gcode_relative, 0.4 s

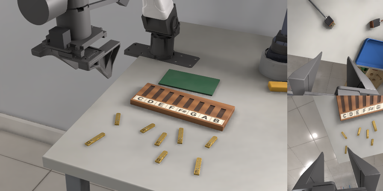R 398 -296 114, -5 1 -100, 2 100 1, 71. L 398 295 106, -4 -1 -100, -9 100 -1, 75. Camera 983 98 481, -77 -37 -52, -45 89 3

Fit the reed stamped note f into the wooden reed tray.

T1 G91 G1 X4.5 Y34.0 Z-10.9 A0.7 B-0.9 C0.4 S22.3
